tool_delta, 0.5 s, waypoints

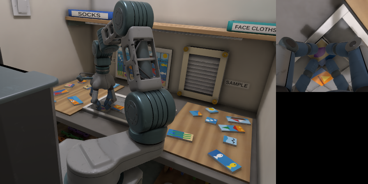R -138 415 846, 0 100 0, 48 0 88, 28, tips 0 -23 155, 23 0 155, 0 23 155, -24 0 155. Base. Camera 455, 2 37 93, 100 -6 0

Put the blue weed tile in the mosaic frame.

R500500499500500500529t500486503i515500503m500514503r486500503 B500500500
